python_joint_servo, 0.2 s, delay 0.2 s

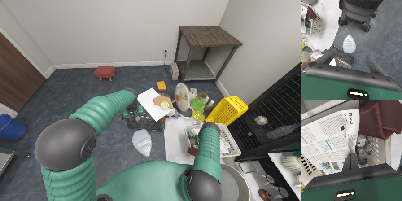R joints 43 102 -9 57 -1 14 -33, 347 -586 270, -2 -20 -98, 12 97 -20, 2. L joints -26 25 0 102 0 53 26, 450 6 744, 0 0 -100, 0 100 0, 110. Torso joints 397. Base. Camera 109 -18 1379, 61 -14 -78, -22 -98 0
right.servo_j([0.755, 1.772, -0.165, 1.001, -0.016, 0.247, -0.573])
right.gripper.move(0.002)
left.servo_j([-0.459, 0.434, -0.002, 1.779, 0.000, 0.927, 0.457])
left.gripper.move(0.110)
torso.move(0.397)
base.move(0.000, 0.000, 0.000)

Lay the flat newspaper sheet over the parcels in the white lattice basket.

right.servo_j([0.755, 1.775, -0.165, 0.995, -0.016, 0.254, -0.573])
right.gripper.move(0.048)
